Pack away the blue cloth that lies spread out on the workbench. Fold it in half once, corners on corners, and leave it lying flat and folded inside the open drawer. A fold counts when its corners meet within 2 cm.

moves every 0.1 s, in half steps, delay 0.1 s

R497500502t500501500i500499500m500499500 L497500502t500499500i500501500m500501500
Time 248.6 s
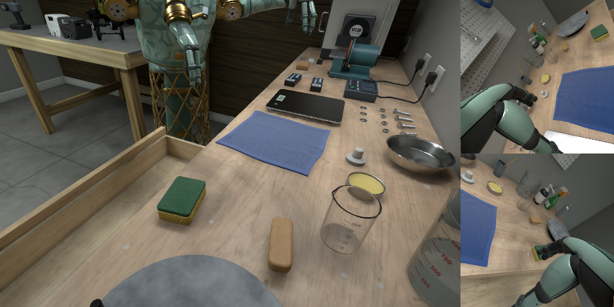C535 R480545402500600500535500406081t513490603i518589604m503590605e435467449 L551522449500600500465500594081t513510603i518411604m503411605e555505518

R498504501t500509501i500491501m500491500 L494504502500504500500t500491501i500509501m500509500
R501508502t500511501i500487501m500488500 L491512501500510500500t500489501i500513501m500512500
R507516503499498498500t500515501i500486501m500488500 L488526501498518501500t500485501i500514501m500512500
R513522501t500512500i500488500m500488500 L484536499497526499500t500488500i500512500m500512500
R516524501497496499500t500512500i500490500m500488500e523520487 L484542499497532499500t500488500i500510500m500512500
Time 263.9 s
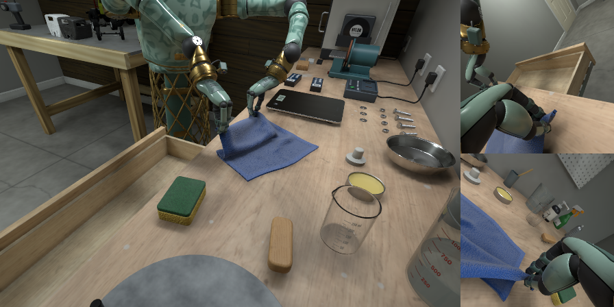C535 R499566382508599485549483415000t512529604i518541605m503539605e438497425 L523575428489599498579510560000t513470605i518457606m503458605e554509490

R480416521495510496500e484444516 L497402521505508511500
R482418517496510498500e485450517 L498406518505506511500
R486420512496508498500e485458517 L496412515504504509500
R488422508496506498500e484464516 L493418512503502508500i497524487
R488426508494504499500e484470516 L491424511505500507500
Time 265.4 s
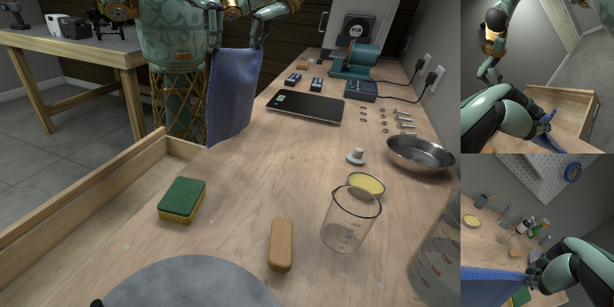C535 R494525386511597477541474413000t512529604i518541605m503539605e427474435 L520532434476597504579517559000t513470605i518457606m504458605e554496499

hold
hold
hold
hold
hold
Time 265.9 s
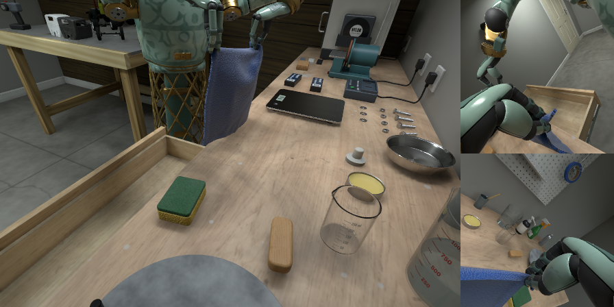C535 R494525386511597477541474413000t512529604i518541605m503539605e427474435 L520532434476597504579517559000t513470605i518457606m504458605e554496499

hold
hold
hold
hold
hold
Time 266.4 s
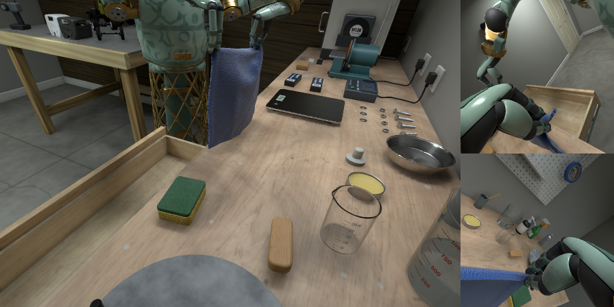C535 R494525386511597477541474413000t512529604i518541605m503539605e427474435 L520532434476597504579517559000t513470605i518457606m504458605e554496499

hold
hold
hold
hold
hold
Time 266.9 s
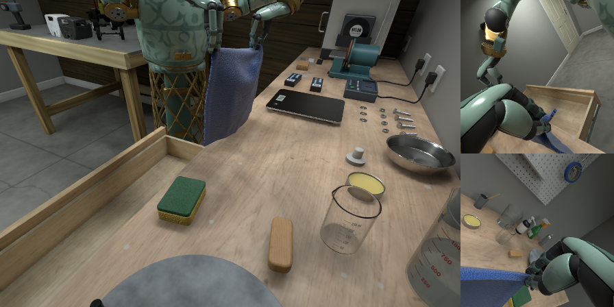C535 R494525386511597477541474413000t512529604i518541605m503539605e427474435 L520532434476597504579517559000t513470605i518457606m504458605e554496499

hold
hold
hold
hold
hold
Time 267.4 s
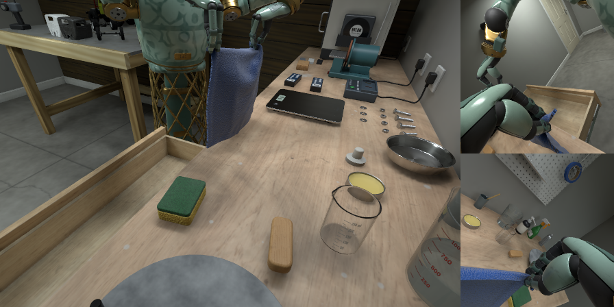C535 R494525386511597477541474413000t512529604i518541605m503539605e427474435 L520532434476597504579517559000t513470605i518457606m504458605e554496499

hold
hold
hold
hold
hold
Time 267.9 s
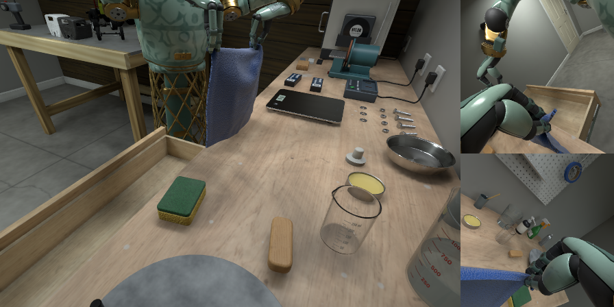C535 R494525386511597477541474413000t512529604i518541605m503539605e427474435 L520532434476597504579517559000t513470605i518457606m504458605e554496499

hold
hold
hold
R505512497501500502500 L508512497499500498500
R517528489503500501500 L521528488498502497500
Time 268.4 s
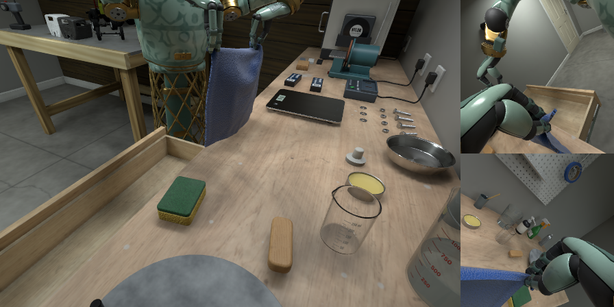C535 R495526386511597477541475412000t512529604i518541605m503539605e428475434 L521533434476597503579517559000t513470605i518457606m504458605e554496498

R530546480504500502500 L536544478498504494500
R538558471504500502500 L546556471498504494500
R542562469506500501500 L549562469497506492500
R540562473506498501500 L547564470497506492500
R535562476501496497500 L544564472496506491500
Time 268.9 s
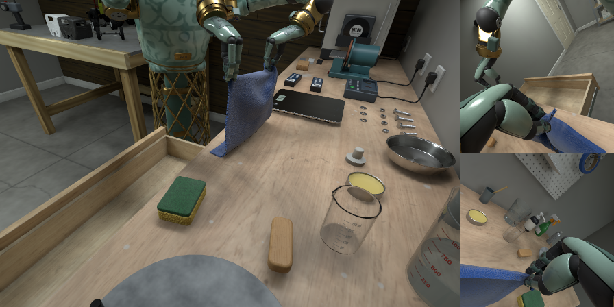C535 R506542379509598482542480411000t512529604i518541605m503539605e441490430 L533548425481598502582515555000t513470605i518457606m504458605e553501489

R528564481495494493500 L539564476496506491500
R523566487493492490500 L532566480496506491500
R515566490492490488500 L525566487495506489500
R498560501499496496500 L504558499495506489500
R480550514511502505500 L485546510496506491500
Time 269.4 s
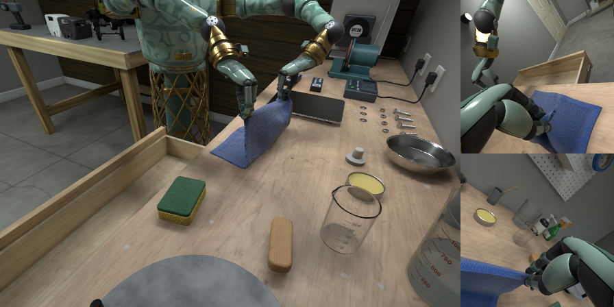C535 R513559374515597480546475415000t512529604i518541605m503539605e448505429 L542565420489599499586510550000t514470605i518457606m504458605e550510479

R470538520515506511500 L475536520495506493500
R467528523515508514500 L470528523497504495500
R469522519513506513500 L473520521497504495500
R474518515511504509500 L477514516
R482510510506504505500 L485508510
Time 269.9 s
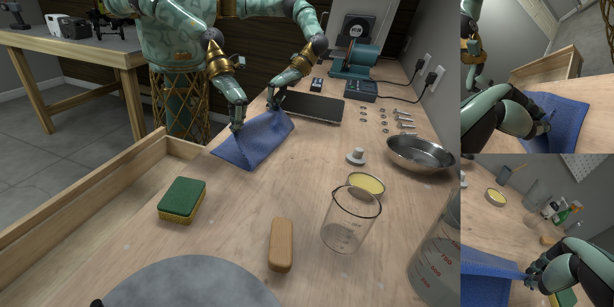C535 R507567378505600492543490410000t512529604i518541605m503539605e448508429 L537573424493600496589508546000t514470605i518457606m504458605e552510483

R490502507
hold
hold
hold
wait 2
R488512508 L493512505
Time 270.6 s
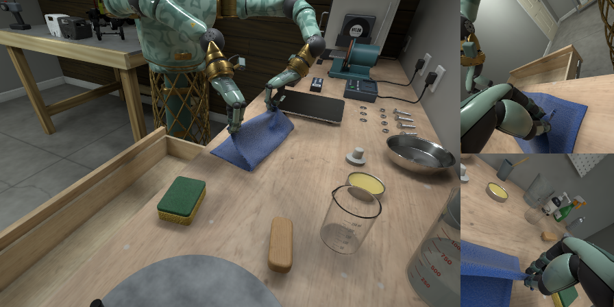C535 R507568378503600493542493410000t512529604i518541605m503539605e448509429 L536573424493600497589508546000t514470605i518457606m504458605e552510484

R484528509e498524494 L492524506501502497500
R481538511500502500500e495528493 L487530506
R477544513 L482532510500502500500
R475542517500502500500 L480528514
R475538517 L480520516m500511494
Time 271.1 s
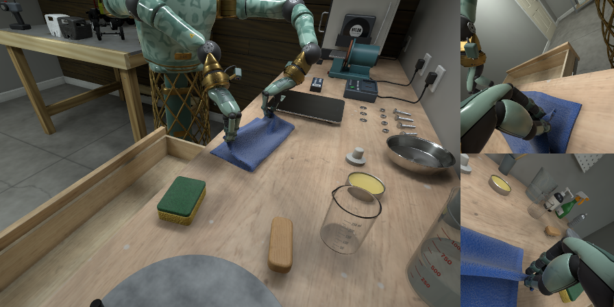C535 R504576379503600493541493409000t512529604i518541605m503539605e446511427 L534580425494600497589507544000t514470605i518457606m504458605e552513483

R478532517 L481514515
R480526516 L482512512
R485514510 L488506508
R490504507
hold
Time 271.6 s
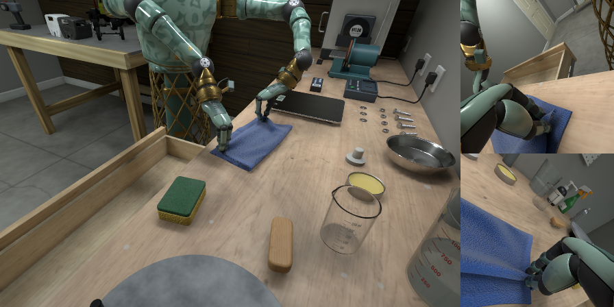C535 R500584382503600493541493409000t512529604i518541605m503539605e445512427 L530584427494600497589507544000t514470605i518457606m504459605e552514484

hold
hold
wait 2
R493498507
hold
hold
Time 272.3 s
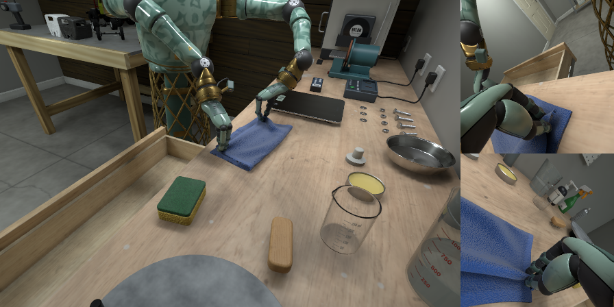C535 R500584383503600493541493409000t512529604i518541605m503539605e445512427 L530584427494600497589507544000t514470605i518457606m504459605e552514484

hold
Rt504529486i497481490m501492495 Lt503470485i497520490m501508495
Rt502512495i499498498m500506499 Lt501488495i499501499m500495499
Rt501490500i500518501m500518501 Lt499509499i500484500m499484500
Rt501482501i500522501m501526502 Lt499517499i500479500m498477500
Rt501479500i499520499m501522499 Lt499521500i499480499m498479500
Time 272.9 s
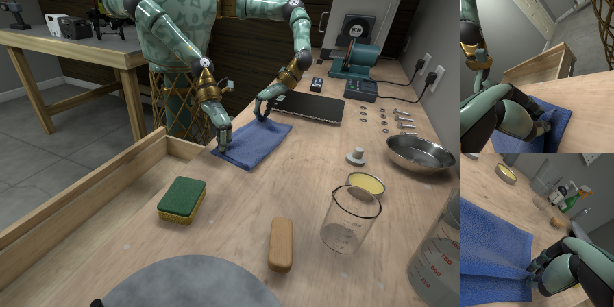C535 R500584383503600493541493409018t512524604i518554606m503555606e445512427 L530584427494600497589507544017t513475604i518446606m504445605e552514484

Rt500487500i499514499m501513499 Lt499514500i500487499m499488500
Rt500496500i500506499m500504499 Lt500505500
Li500498500
Rt500501500
hold
R494498509 L497498507
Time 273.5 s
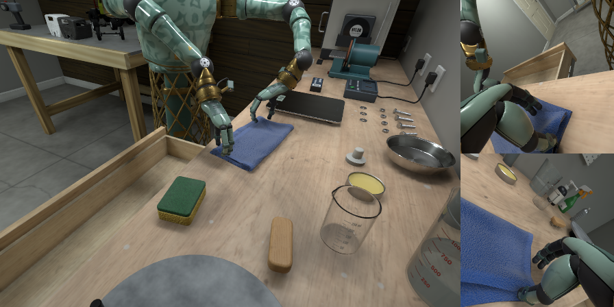C535 R500584383503600493541493409042t513512605i518566605m503567605e445512427 L530584427494600497589507544042t513488604i518433605m503433605e552514484

R490496517 L501496512
R489494522 L506494515
R488494525 L507494517
R489496520 L503496515
R491498511
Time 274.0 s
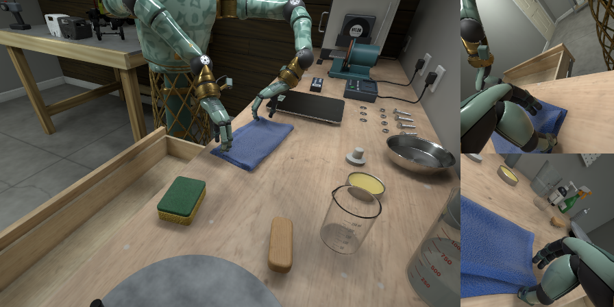C535 R499583387503600493541493409042t513512604i518566605m503567605e445507427 L532583430494600497589507544042t513488604i518433605m503433605e554514487

L497498502
Le497510495
hold
R495498503
hold
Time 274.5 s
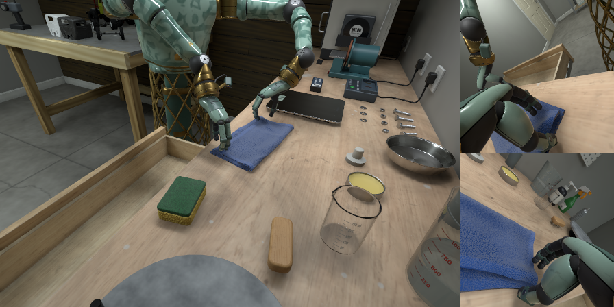C535 R498583387503600493541493409042t513512604i518566605m503567605e444507427 L532583430494600497589507544042t513488604i518433605m503433605e554514487

hold
hold
R497500502
hold
hold
hold
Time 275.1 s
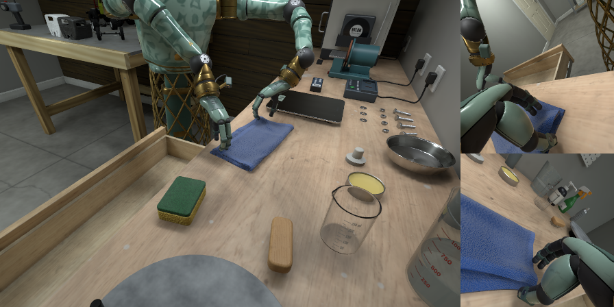C535 R499583387503600493541493409042t513512604i518567605m503567605e444507427 L532583430494600497589507544042t513488604i518433605m503433605e554514487

R496508505 L496506505
R496516505 L496516505
R495520503 L497518502
R495518503 L497516502
R496510505 L497510502
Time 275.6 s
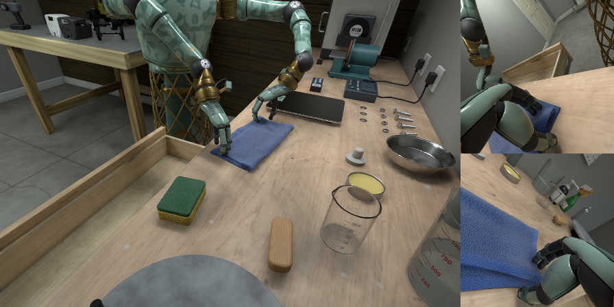C535 R499587387503600493541493409041t513512604i518566605m503566605e445511427 L532587431493600497589507544042t513488604i518433605m503433605e553516487

hold
hold
Li500501500
Rt500504500i500496500m500496500 Lt500495500i500504500m500504500
R497502502t500505500i500495500m500495500 L497502502i500505500
Rm500495500 L497504502t500495500i500505500m500504500
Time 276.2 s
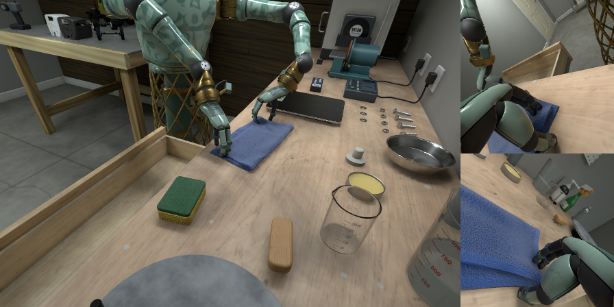C535 R499587387503600493541492409039t513514604i518566605m503565605e446511427 L532587431493600496589508544039t513486604i517435605m503435605e553517486

R495504503t500504500i500495500m500495500 Lt500496500i500505500m500504500
Rt500504500i500495500m500495500 Lt500496500i500505500m500504500
Rt500504500m500495500 Li500505500m500504501
Rt500504500i500495500m500495500 Lt500497500i500506500m500504501
Rt500504500i500495500m500495500 Lt500497500i500506499m500504500
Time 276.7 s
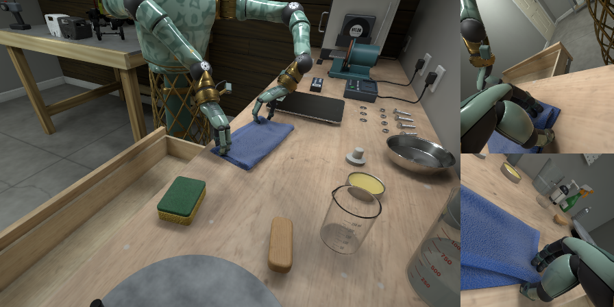C535 R499587387503600493541492409027t513520605i518560605m503559605e446511427 L532587431493600496589508544029t513481604i517440606m503439605e553517486

Rt500504500i500495500m500495500 Lt500496500i500506500m500505500
Rt500505500i500495500m500495500 Li500506500m500505500
Ri500495500m500495500 Lt499496500
Rt500504500i500495500m500495500 Lt499496500i500507499m500505500
Rt500505500i500494500m500495500 Li500507499m500505500
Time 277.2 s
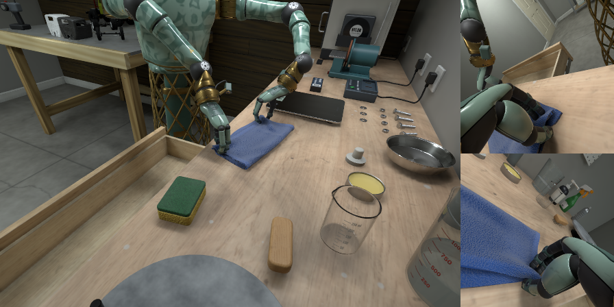C535 R499587387503600493541492409016t513525605i518554606m503553605e446511427 L532587431493600496589508544019t513476604i517446606m503444605e553517486

Rt499505500i500494500m500495500 Lt500496500i500507499m500505500
Rt499506500i500494500m500495500 Lt500496500i500506500m500505500
Rt499507500i500493500m500494500 Lt500495500i500506500m500505500
Rt500508499i500492499m500494499 Lt500495500i500502499m500505500
Rt500506499i500491498m500494499 Lt500495500i500501499m501500500
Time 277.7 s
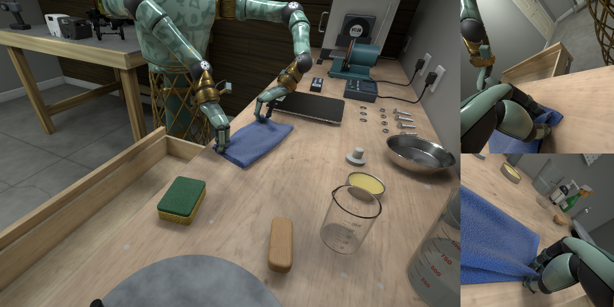C535 R499587387503600493541492409007t513528606i518548607m503547606e446511427 L531587431493600496589508544009t513472605i517451607m503449605e553517486

R495504503t500512496i499492497m500496498 L499504503t500494500
R494490502t502524491i498485494m501493497 L497492502t500494499
R491470501500500500500t504535483i497478489m501490494 L491474504503498501500t499493499
R484444499496500498500t504537481i497476488m501489494 L482450505502496503500t499493499
R481422501 L475430505502496503500
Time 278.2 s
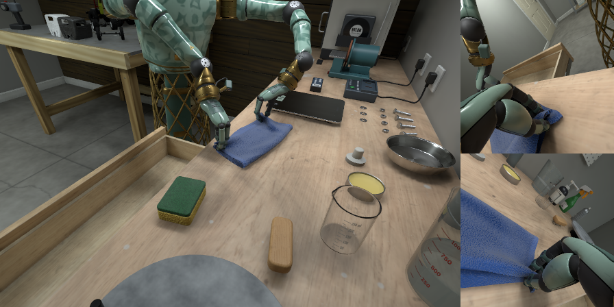C535 R499583387503600493541492409002t513530606i518545606m504545605e444505427 L531583431493600497589508545006t513467605i518450606m504447606e554513488

R478414503496500498500 L470422506502496503500t500493499
R479418502493500497500e474450501 L473426506503496505500t501486495i500510497m500505498
R486436500t504536481 L481442504t503475488i499518493m500509496
R490458500 L487462502502498503500t504467480i498524488m500513494
R494480499 L494482502t504468481i498524489
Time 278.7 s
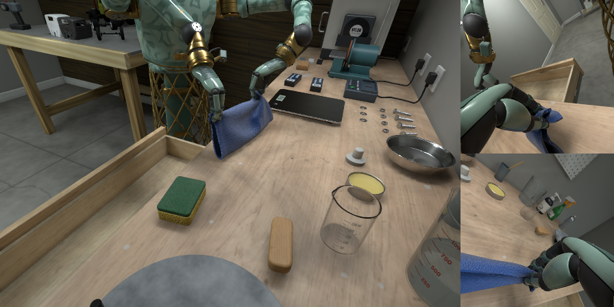C535 R495562386505599489541488410002t513531606i519545606m506545606e437491428 L525565431489599499587510548002t513464605i518450606m504448605e554505492

L497494502m500511495
R497498502499500498500
hold
hold
hold
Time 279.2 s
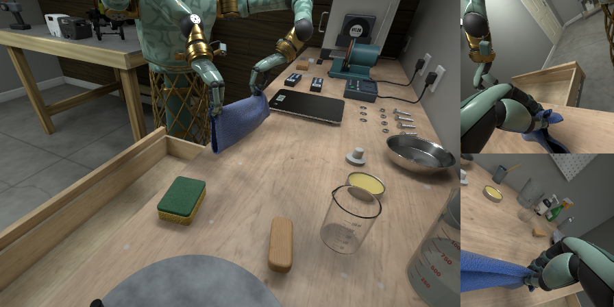C535 R495560386505599488541487410002t513531606i519545606m506545606e437490428 L525564431488599500587510549001t513464605i518450606m503449605e554504492

hold
R496502501
hold
hold
hold
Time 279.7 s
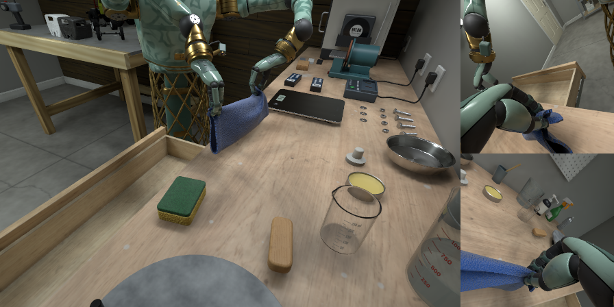C535 R495561385506599489541487410002t513531606i519545606m506545606e437490428 L525564431489599499587510549001t513464605i518450606m503449605e554505492

hold
R482502505498502501500 L477500509499496498500
R464502508498504501500 L454500514499492498500
R445502511498508504500 L429502520498488497500e501492509
R431504513498512504500 L409504523495484496500e496482498
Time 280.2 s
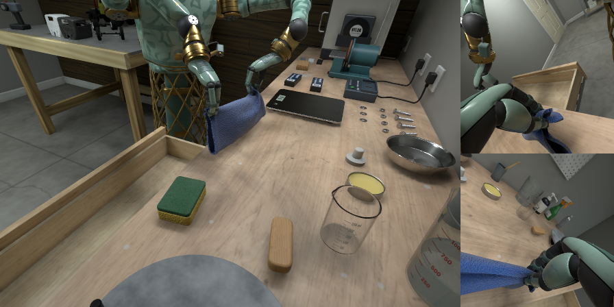C535 R490561386504599488539487409002t513531606i519545606m506545606e434487428 L519564433490599499585510552001t513464605i518450606m503449605e555503494

R424510506495512503500 L398506517493482497500
R421516491495512503500 L399512504494484499500
R431528460494510502500 L416526470497490499500
R442540433493510500500 L435538438500494500500
R452546419493508500500 L447544420
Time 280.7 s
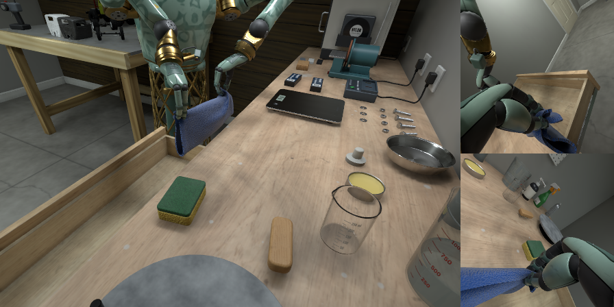C535 R471566381501598483530483406002t513531606i519545606m506545606e425489423 L495568431493600494578510562001t513464605i518451606m503449605e543492475

R459546419492506498500 L455546417
R464548426489504498500 L460552423497498499500
R465556434488504496500 L464558433497498495500
R469566451487502495500 L469568448497494492500
R477572467485502493500 L478574464498492489500
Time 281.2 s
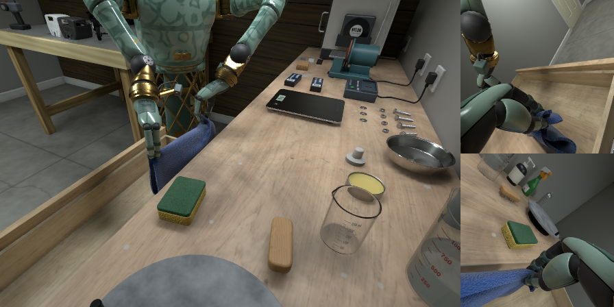C535 R462579361501597476525476406001t513531606i519544606m506545606e422503418 L485581411494600494577509563001t513464605i518451606m503449605e533504460

R486558483489500495500m498488493 L486560480496494491500
R493540493491500497500 L493542493497494492500
R497530499493500497500 L496532498498496494500
R498528501493500497500 L497530499499496496500
R497534502e539530514 L497532499499496496500
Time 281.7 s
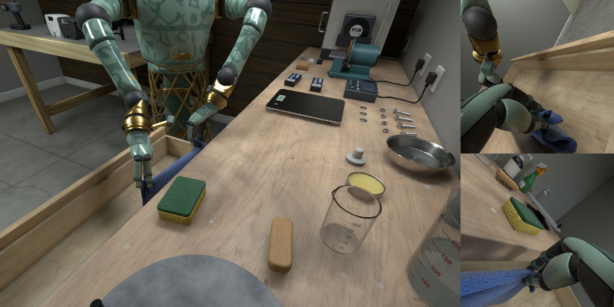C535 R459593355505594467523467409000t513531605i519545606m501544605e421520417 L482595405501600492574505567001t512464605i518451606m503449605e521513453

R490538500496500498500e571528522 L494536499498496494500
R488536496493502497500e566542530 L488544501498496494500
R486540497e532562529 L482550502499496496500
R474538508503506501500e497548514 L471542510501500502500
R456530521509512503500e484520499 L457532522500506507500
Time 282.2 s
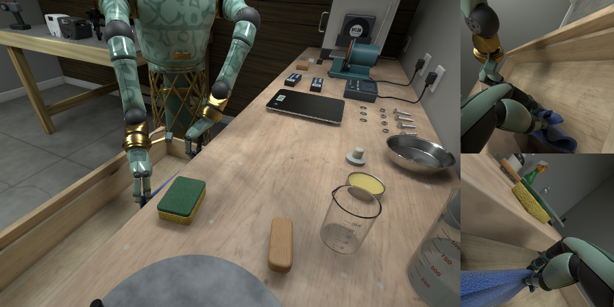C535 R457604353507593463522463410000t513531605i519545606m501544605e432530422 L480607403505600492571502570001t512464605i518451606m503449605e513521451

R446524525515516507500e478504493 L449524528501510512500
R448524526517516508500e475504493 L448522531502510513500
R450526527516514506500i497476488 L453526530501508512500
R452532526515514507500 L453528530500508510500
R455536523515512507500 L452530528
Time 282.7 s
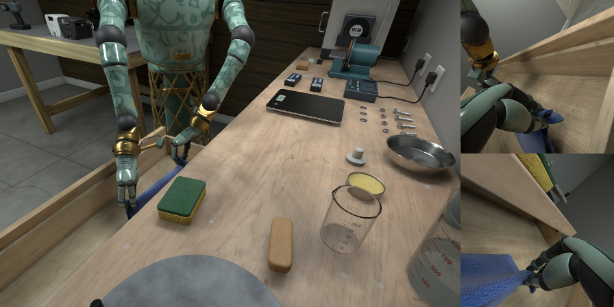C535 R444613359499597475512476404000t512531606i518544606m501544605e427531421 L467615409495600493576508565001t512464605i518451606m503449605e512533454

R457538522512510507500t505536481m503489495 L456530528499502503500
R461536522509510506500 L459528525
R468532520508510504500 L466524521
R479520515i497477488m502489494 L480514516
R491504511501502502500 L493502512
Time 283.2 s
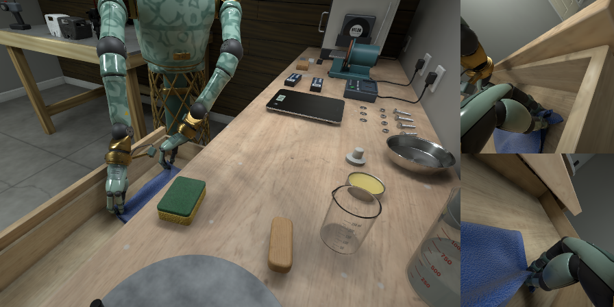C535 R433624364492599487503487401000t512531606i518543606m503543605e425540424 L455624414492599493577510563001t513464605i518451606m503449605e503543457

hold
hold
hold
hold
R497496507
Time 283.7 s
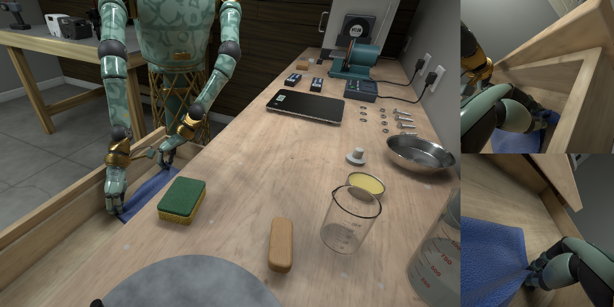C535 R433625364492599487503487401000t513530606i519543606m504543605e425540424 L454625414492599493577510563001t513464605i518451606m503449605e502543457

L501494509
L504494509
hold
hold
hold
Rt504534483i497480490m500491495 Lt504471484i498520490m501509496
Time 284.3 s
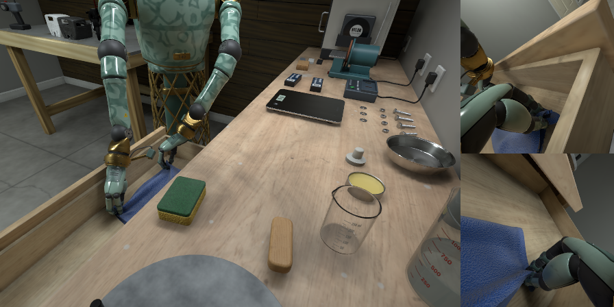C535 R432625364492599487503487401000t513530606i519543606m504543605e425540424 L455624415492599493577510563001t513464605i518451606m503449605e503542457

R497494507t502516493i498495497m500502498 L498494508t502489494i499507496m501500498
R497492507t500493498i499514500m500514500 L498492508t500513500i499490499m500489500
R497492507t500482499i500520500m501518500 L499492506t500524500i499484500m500486500
R497492507t501479499i500520499m500516500 Lt501527500i499482500m500486501
R497490507i500515499m500513500 L499490506t500517500i500489500m500492500
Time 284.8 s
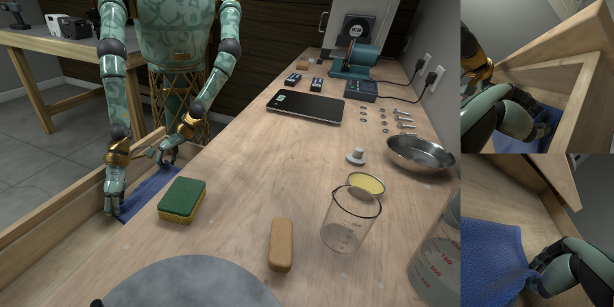C535 R432624364492599487503487401030t512518605i518560606m504560605e425539423 L455624415492599493577510563033t513482605i517437606m503436605e502541456

R499478506t500494500i500507499m500507500 L499478506t500506500i500496500m500497500
R500466507i500502500 L499464506i500501500
R498456508t500501500 L499454506t500499500i500501500m500501500
R497446507e488442482 L499446506501500502500
R499432506 L499432506
